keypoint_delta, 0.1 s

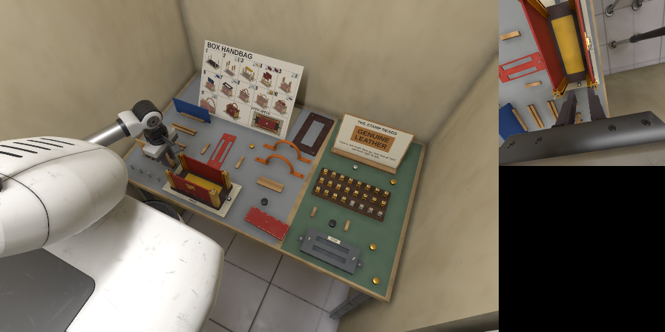R -308 844 579, 1 100 -1, -45 0 -89, 22. Base. Camera 1007, -4 84 54, 100 4 0

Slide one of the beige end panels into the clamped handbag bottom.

R456505541497500503497500503 B500500500
